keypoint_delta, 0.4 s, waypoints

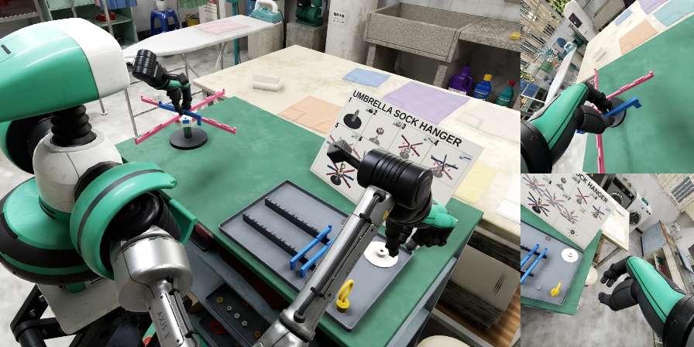R 228 446 394, 0 100 0, 82 0 58, 17, tips 15 31 125, 24 63 126, 6 63 126, -10 40 66, -21 39 60. L -245 525 1018, -1 100 10, -42 9 -91, 3, tips 15 -38 124, 24 -56 126, 6 -56 125, -10 -42 56, -22 -42 51. Base. Camera 1578, 0 61 80, 100 0 0

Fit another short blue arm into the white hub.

R500500500496500497504500502t500500500r500500500l500500500 L417493612495500493473502488t502484494i498509497m500507497r500500500l501500500 B500500500
